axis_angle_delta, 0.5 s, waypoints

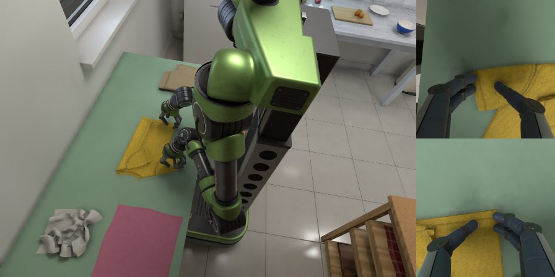R 318 -152 162, 0 0 -100, -100 6 0, 26, tips 0 -22 145, 12 21 147, -12 20 147. L 247 81 161, 0 0 -100, 96 28 0, 30, tips 0 24 146, 12 -23 147, -12 -23 147. Base. Camera 92 625 1190, 1 -58 -82, -98 -16 9

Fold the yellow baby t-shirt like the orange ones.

right position: 0.1 0.0 -0.4; rotation: 0.57 -0.53 -0.62 0.1; gripper: 2.0; thumb: 0.0 0.6 -0.1; index: 0.0 -0.4 -0.1; middle: 0.0 -0.4 -0.1
left position: 0.2 0.1 -0.4; gripper: 2.3; thumb: 0.0 -0.7 -0.2; index: 0.0 0.5 -0.1; middle: 0.0 0.4 -0.2
